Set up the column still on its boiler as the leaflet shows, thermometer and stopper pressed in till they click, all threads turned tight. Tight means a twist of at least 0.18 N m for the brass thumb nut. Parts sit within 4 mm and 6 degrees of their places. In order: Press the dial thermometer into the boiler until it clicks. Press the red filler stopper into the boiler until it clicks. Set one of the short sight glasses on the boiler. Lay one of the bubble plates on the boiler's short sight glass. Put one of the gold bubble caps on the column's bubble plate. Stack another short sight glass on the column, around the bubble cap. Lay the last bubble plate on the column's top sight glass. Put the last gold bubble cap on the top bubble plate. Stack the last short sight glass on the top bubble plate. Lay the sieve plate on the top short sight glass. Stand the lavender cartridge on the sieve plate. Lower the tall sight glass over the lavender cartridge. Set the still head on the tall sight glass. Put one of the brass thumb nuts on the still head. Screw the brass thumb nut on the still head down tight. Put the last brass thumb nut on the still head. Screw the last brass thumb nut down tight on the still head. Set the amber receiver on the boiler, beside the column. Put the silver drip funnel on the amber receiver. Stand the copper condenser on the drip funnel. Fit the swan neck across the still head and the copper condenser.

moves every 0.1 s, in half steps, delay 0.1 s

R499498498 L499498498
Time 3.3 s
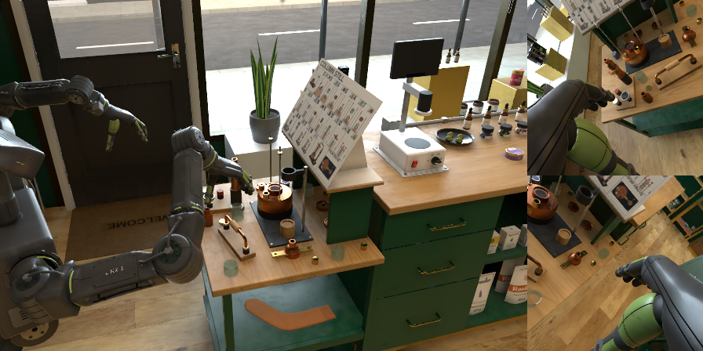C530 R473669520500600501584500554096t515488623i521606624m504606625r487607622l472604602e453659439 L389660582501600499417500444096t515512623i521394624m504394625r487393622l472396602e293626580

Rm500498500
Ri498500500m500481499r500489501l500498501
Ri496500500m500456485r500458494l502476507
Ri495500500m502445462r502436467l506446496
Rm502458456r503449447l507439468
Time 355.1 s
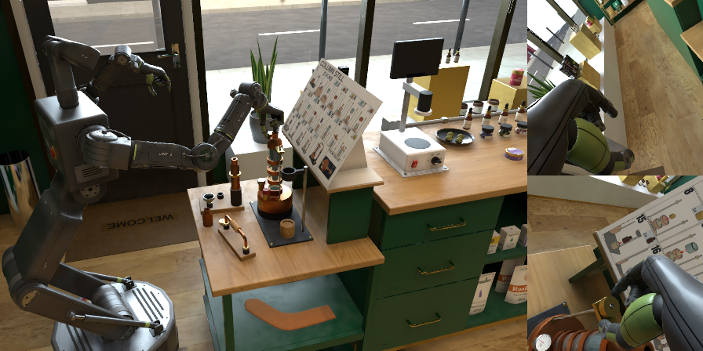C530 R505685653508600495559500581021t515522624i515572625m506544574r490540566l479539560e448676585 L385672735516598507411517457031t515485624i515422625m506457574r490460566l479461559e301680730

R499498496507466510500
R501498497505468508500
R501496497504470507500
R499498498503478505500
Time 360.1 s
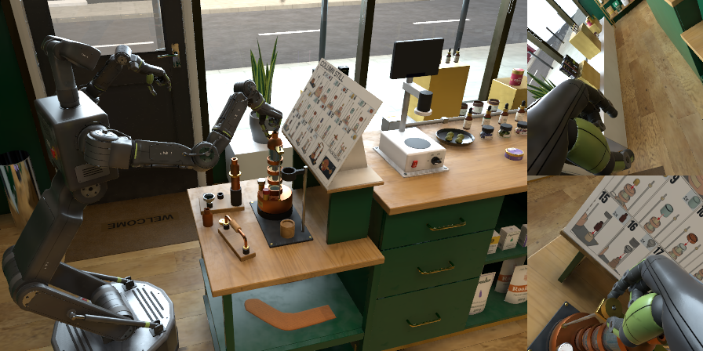C530 R504685654500600501592500539008t507530623i518562625m507545563r489543556l478542551e447677588 L385672735516599507411517457031t515485624i515422625m506457574r490460566l479461559e300679730

Rt512521493i501480492
Rt499500500i501500500
R498496497500502500500t499498500i500502500
Rt500496500i501504500
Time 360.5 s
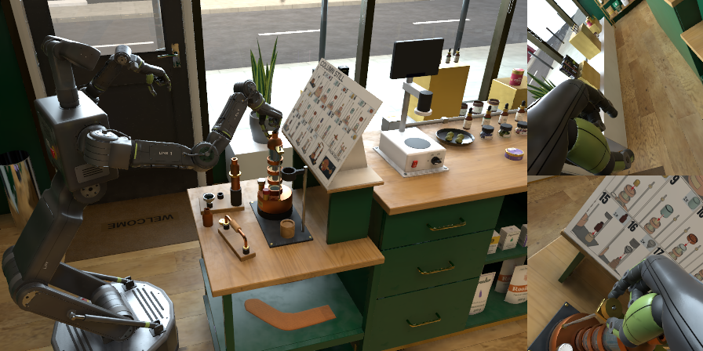C530 R504685654500600501592499539011t506529623i518564625m507545563r489543556l478542551e447677588 L385672735516598507411517457031t515485624i515422625m506457574r490460566l479461559e300680730

Rt503489500i499510500m500499503r500499502l500499501
Rt506490501i498511500m500499506r501496504l501497503
Rt507494501i498507500r500499505l501498505
Ri498501500m500500506r500499503
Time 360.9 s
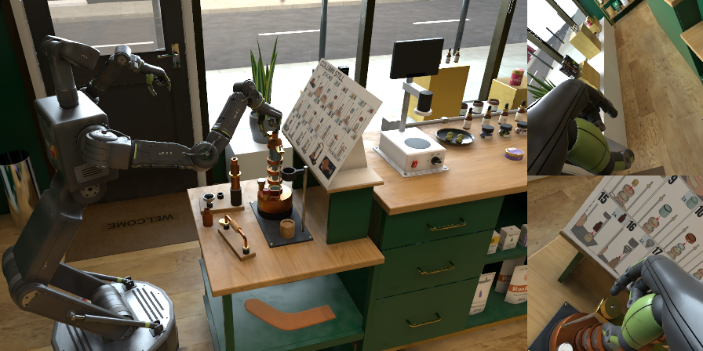C530 R504685654500600501592499539026t511519624i516575625m507544568r490540559l479539554e447677589 L385672735516599507411517457031t515485624i515422625m506457574r490460566l479461559e300680730

R499488496500498500500t504501501m500500505r500501505l500500502
R497468492501494497500m500500505l500501503
R488452482501488494500
R472444468503480493500r500500502l500500503
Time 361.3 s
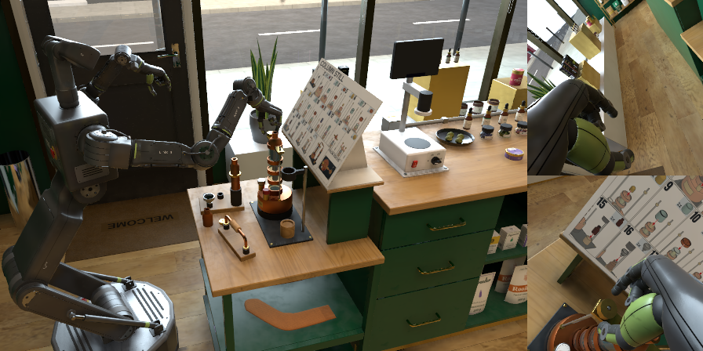C530 R503679652502600501590497543024t515520625i515574625m507544574r490541564l478540558e448675587 L385672735516599507411517457031t515485624i515422625m506457574r490460566l479461559e300680730

R453464454504474495500t500501500i499499500
R437506443501474497500i500499500r500499501
R433544441500476500500t500500499i499500500r500499501l501500501
R436568446500478500500i500501500
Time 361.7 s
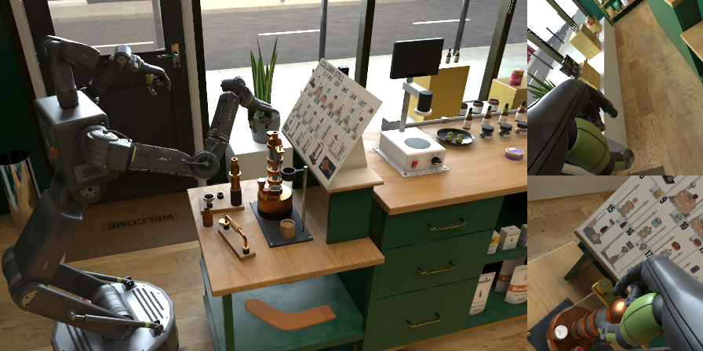C530 R492679642505600503580494559023t515520624i515573625m507544574r490541566l478539559e448684575 L385672735516598507411517457031t515485624i515422625m506457574r490460566l479461559e300680730

R442580452499480503500t500499500
R446588457499482503500
R451590461499484503500t500499501i500501500
R452592462499484503500t500499500
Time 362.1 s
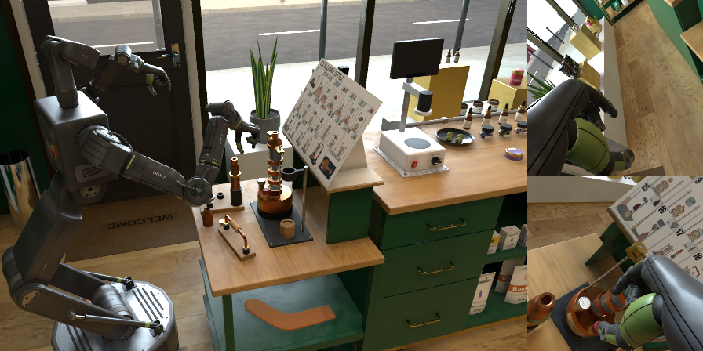C530 R480697633505600504572494569025t515519624i515575626m507544574r490540566l479539560e441699559 L385672735516599507411517457031t515485624i515422625m506457574r490460566l479461559e301680730

R455592465499484503500
R458594468498484504500
R460594471498484504500
R459596474499484503500
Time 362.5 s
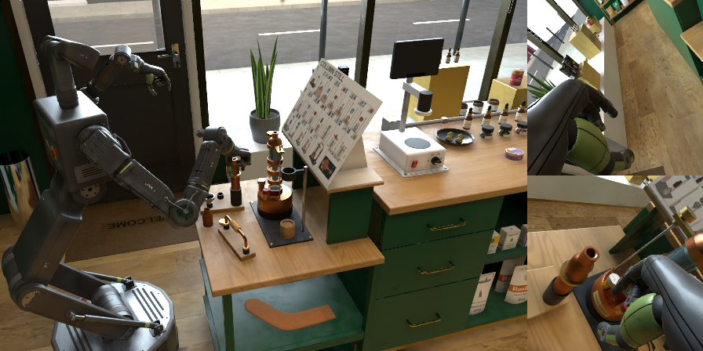C530 R471718626502600503563496577026t515519624i515575626m507544574r490540566l479539560e431709545 L385672735516598507411517457031t515485624i515422625m506457574r490460566l479461559e301680730

R460598476498484501500
R463596479498484501500
R465596480497484502500
R469594482498484501500
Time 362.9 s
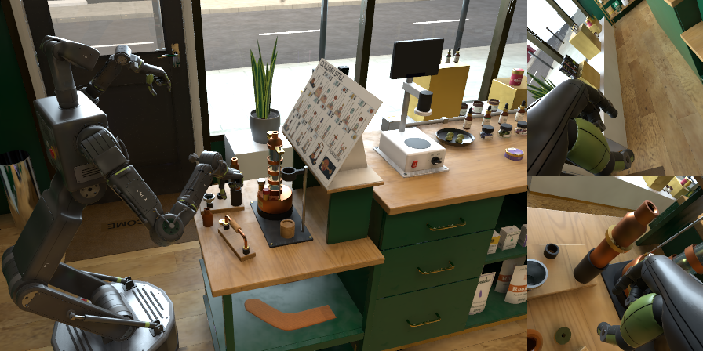C530 R463739622501600502553498585026t515519624i515575626m507544574r490540566l479539560e420714535 L385672735516598507411517457031t515485624i515422625m506457574r490460566l479461559e301680730

R476582485498486501500
R482566488498490501500
R489544490500492500500
R494518494
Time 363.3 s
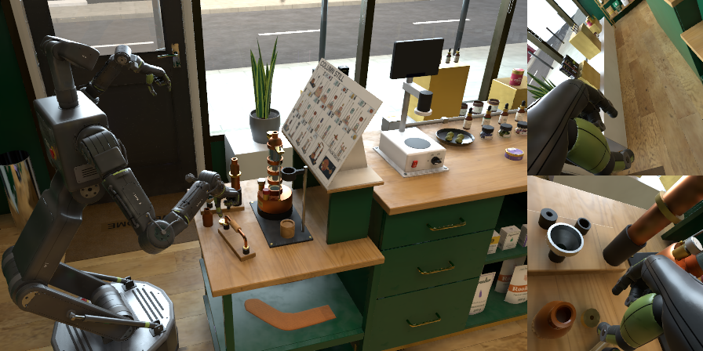C530 R459754619500600501546499589026t515519624i515575626m507544574r490540566l479539560e415716530 L385672735516599507411517457031t515485624i515422625m506457574r490460566l479461559e301680730

R498502497500500500500
hold
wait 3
R498498501
hold
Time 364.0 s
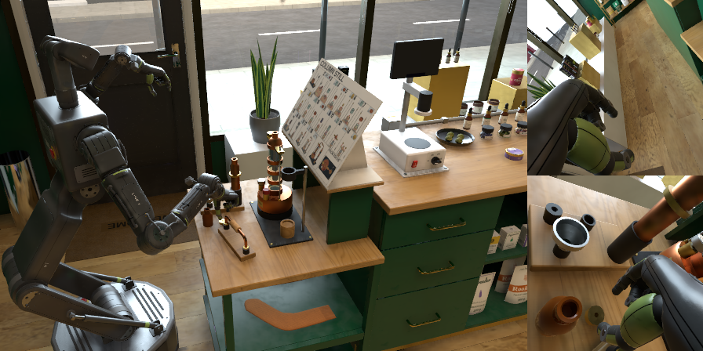C530 R459754619500600501546499589026t515519624i515575626m507544574r490540566l479539560e415716530 L385672735516599507411517457031t515485624i515422625m506457574r490460566l479461559e301680730

R500498500
hold
hold
R495518496500496500500
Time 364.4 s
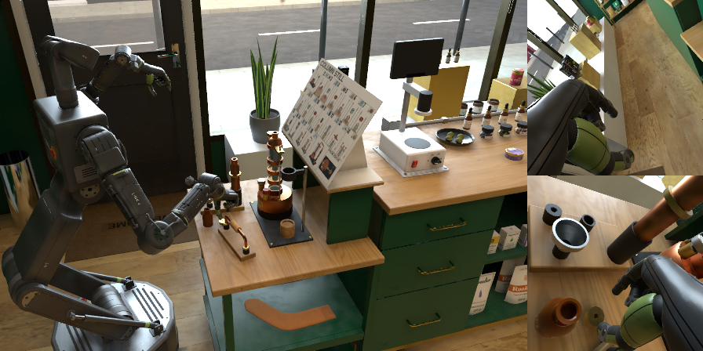C530 R459754619500600501546499589026t515519624i515575626m507544574r490540566l479539560e415716531 L385672735516599507411517457031t515485624i515422625m506457574r490460566l479461559e301680730

R492538491500494500500
R491542489500494500500
R493532493500494500500
R495518496
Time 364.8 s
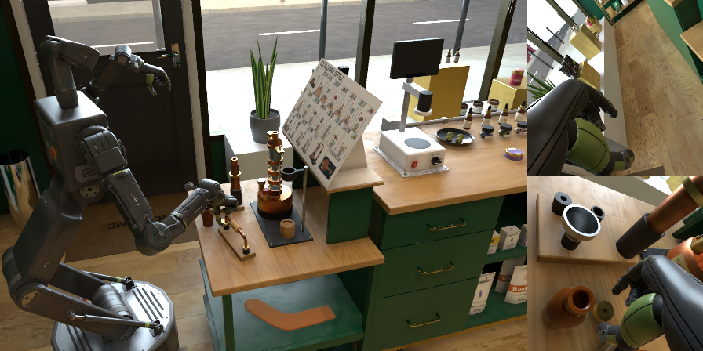C530 R458762618500600500542500591026t515519624i515575626m507544574r490540566l479539560e413716529 L385672735516598508411517457031t515485624i515422625m506457574r490460566l479461559e301680730

hold
hold
Rt500505500i500495500
hold
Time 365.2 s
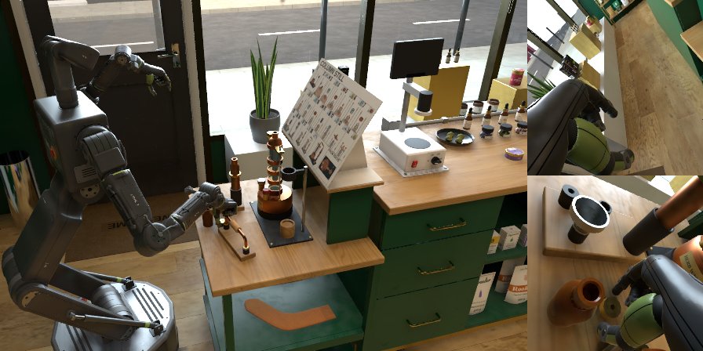C530 R458763618500600500541500591025t515519624i515574626m507544574r490540566l479539560e413717529 L385672735516599507411517457031t515485624i515422625m506457574r490460566l479461559e301680730

Rt500505500i500494500
Rt500504500i500494500
Rt500504500i500494500
Rt500504500i500494500
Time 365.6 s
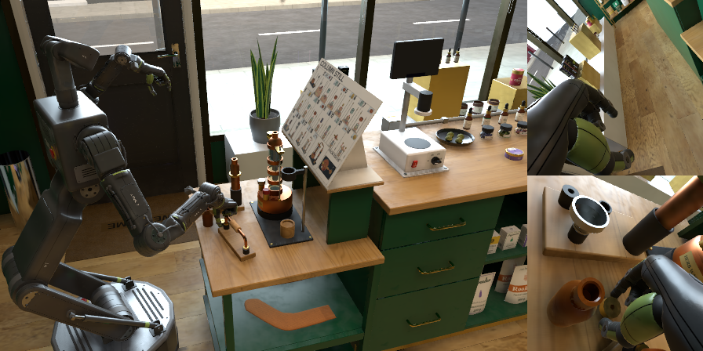C530 R458763618500600500541500591015t515525624i515567626m507544574r490540566l479539560e413717529 L385672735516599507411517457031t515485624i515422625m506457574r490460566l479461559e301680730

Rt500504500i500494500
Rt500501500i500498500
Rt501508498i502491497m500500499r500500499l500500499
Rt501516495i503484494m500500497r500500497l500500497
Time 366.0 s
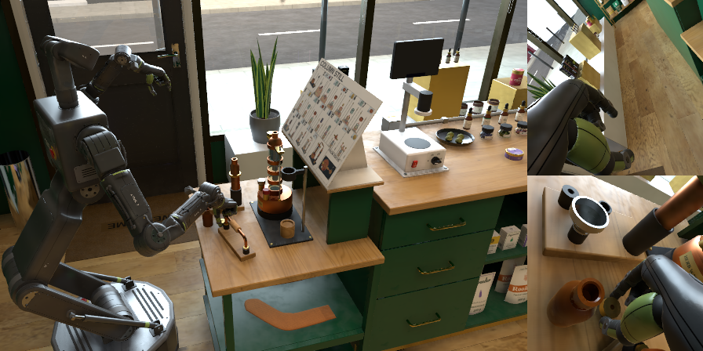C530 R458763618500600500541500591013t515526625i515564626m507544574r490540566l479539560e413717529 L385672735516598507411517457031t515485624i515422625m506457574r490460566l479461559e301680730

Rt502520494i503480493
Rt502520494i503482494m500500497r500500497l501500497
Rt502520494i503481493m500500497r500500497l501501498
Rm500500497l501501498
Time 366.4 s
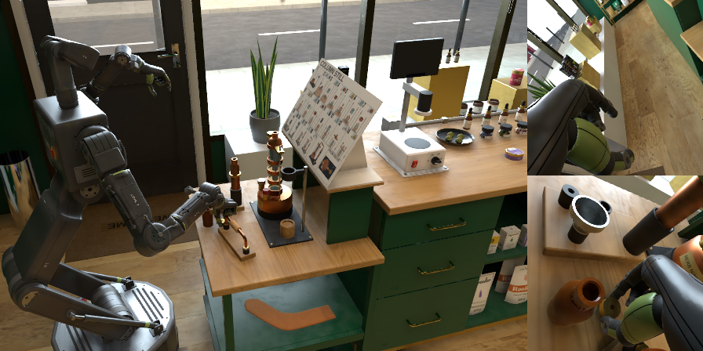C530 R458763618500600500541500591011t515527624i516563625m507544570r490540562l479540556e413717529 L385672735516599507411517457031t515485624i515422625m506457574r490460566l479461559e301680730

Rm500500497r500500497l500500498
R499494498
R501476502500502500500t503520494m500500497r500501497l500500498
R506452506500504500500
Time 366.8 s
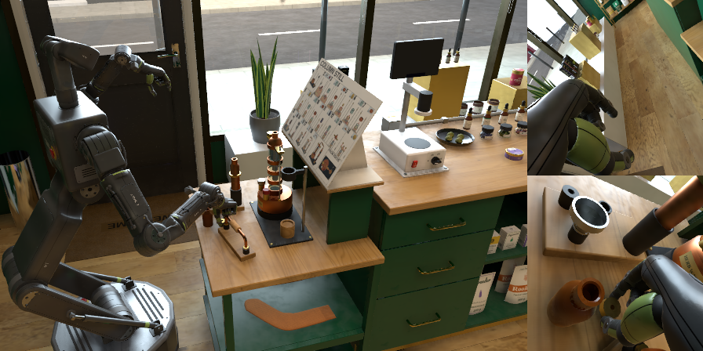C530 R458761618500600500542500591011t514527624i516563625m507544567r490540559l479540554e413716529 L385672735516599507411517457031t515485624i515422625m506457574r490460566l479461559e301680730

R516428514499508498500m500500497r500501498l500501498
R522412519499510498500
R530400516500514500500m500501497r499501498
R535398510498516501500
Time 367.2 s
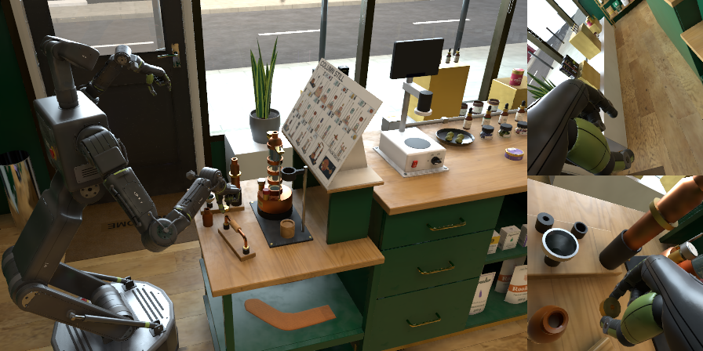C530 R463744622501600500549500587011t514527624i516563625m507544564r490541557l478541552e420714534 L385672735516599508411517457031t515485624i515422625m506457574r490460566l479461559e301680730

R541396504500516500500t504520494l500501499
R544396502500516500500
R545400499500516500500
R548400497502516499500
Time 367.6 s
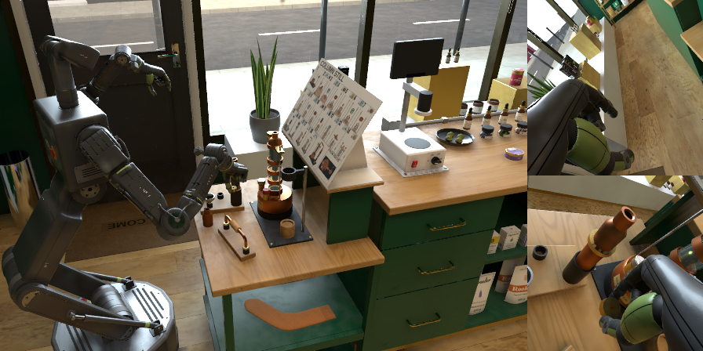C530 R471725622501600500558500582012t516527624i516563625m507545563r490542556l478542551e428709539 L385672735516598508411517457031t515485624i515422625m506457574r490460566l479461559e301680730

R550402496502516499500
R552402495500516500500
R553404497500516500500
R554406496502516499500
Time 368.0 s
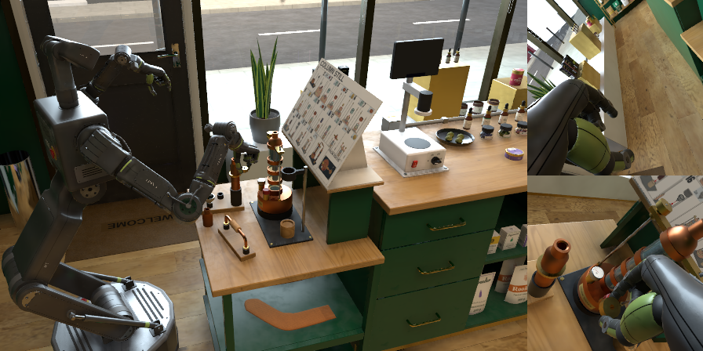C530 R483702622500600501568499573012t516527624i516563625m507545563r490542556l478542551e440698549 L385672735516598508411517457031t515485624i515422625m506457574r490460566l479461559e301680730

R560406497502516499500
R564410499499516498500
R570416502499518498500
R573428503500518500500
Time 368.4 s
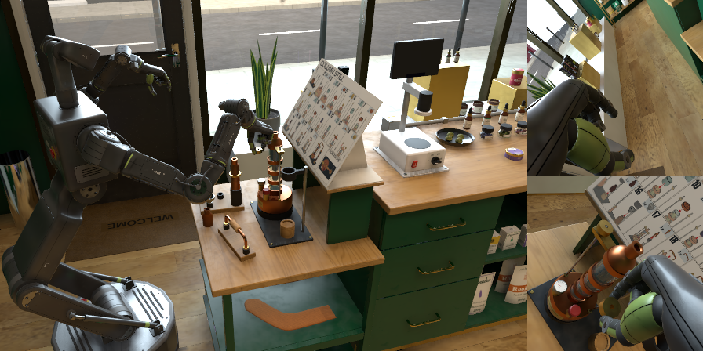C530 R498683622501600501577499564012t516527624i516563625m507545563r490542556l478542551e448684558 L385672735516598508411517457031t515485624i515422625m506457574r490460566l479461559e301680730

R571448506500516500500
R564468506499514498500
R549488506499510498500
R533502503501506497500
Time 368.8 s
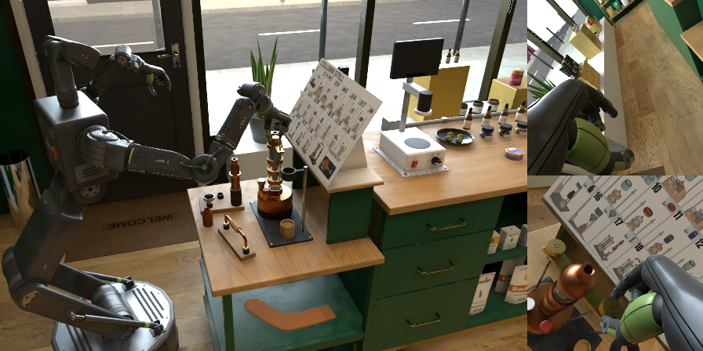C530 R511675623499600500583501556012t516527624i516563625m507545563r490542556l478542551e451674567 L385672735516598508411517457031t515485624i515422625m506457574r490460566l479461559e301680730

R514506500
R503502498
hold
hold
hold
